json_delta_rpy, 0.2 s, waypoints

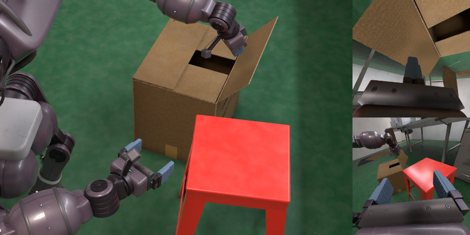R 567 -95 641, 54 84 -7, 84 -54 -1, 94. L 755 491 519, 35 23 -91, -54 84 1, 0. Camera 701 -995 1760, -6 68 -73, 99 13 3

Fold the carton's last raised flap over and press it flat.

{"right": {"position": {"x": -0.2, "y": -0.5, "z": 0.0}, "rotation": {"roll": 0.1, "pitch": -0.2, "yaw": 0.0}}, "left": {"position": {"x": 27.6, "y": -32.8, "z": 20.1}, "rotation": {"roll": 0.0, "pitch": -0.6, "yaw": 7.5}}}
